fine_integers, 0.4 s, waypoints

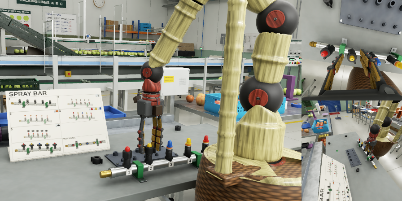R 346 207 962, 0 0 -100, 22 -98 0, 60. Base. Camera -601 763 1337, 85 -50 -18, -50 -87 4
34607,20748,96245,31191,3470,25,5992,0,0,0

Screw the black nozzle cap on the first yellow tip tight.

34553,20704,96254,30941,5192,7,463,17,5,1
